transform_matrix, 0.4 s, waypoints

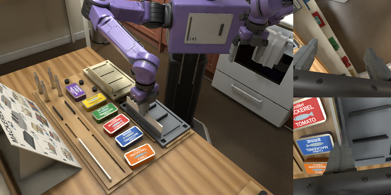R 487 -298 105, 1 -1 -100, -61 79 -1, 4. L 346 96 258, 0 0 -100, 0 100 0, 94. Base. Camera 1132 -341 757, -74 6 -67, 4 100 4
right matrix: -0.791 -0.612 0.011 0.487 -0.612 0.791 -0.010 -0.298 -0.002 -0.015 -1.000 0.105; gripper: 0.004
left matrix: -1.000 0.000 -0.002 0.346 0.000 1.000 0.000 0.096 0.002 0.000 -1.000 0.258; gripper: 0.094
base: 0.000 0.000 0.000

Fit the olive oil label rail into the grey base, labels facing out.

right matrix: -0.791 -0.612 -0.004 0.402 -0.612 0.791 0.000 -0.209 0.003 0.002 -1.000 0.075; gripper: 0.000
left matrix: -1.000 0.000 0.000 0.346 0.000 1.000 0.000 0.097 0.000 0.000 -1.000 0.258
base: 0.000 0.000 0.001
